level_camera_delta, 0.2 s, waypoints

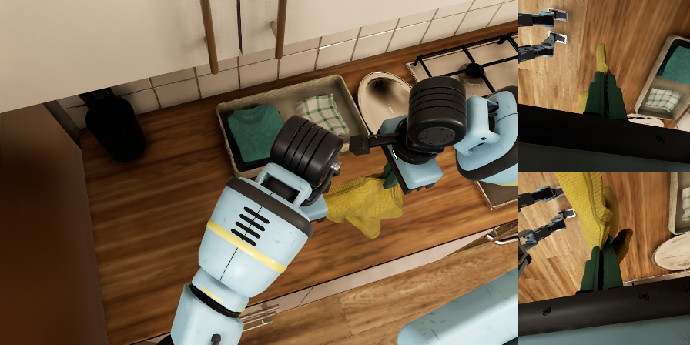R 233 645 286, 0 100 -1, -28 1 96, 3. L 63 646 232, 1 100 -1, -29 1 96, 2. Base. Camera 1944, 0 91 42, 100 -1 0

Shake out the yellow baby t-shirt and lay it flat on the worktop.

R500499501501500500498 L499499501500500501498 B500500500
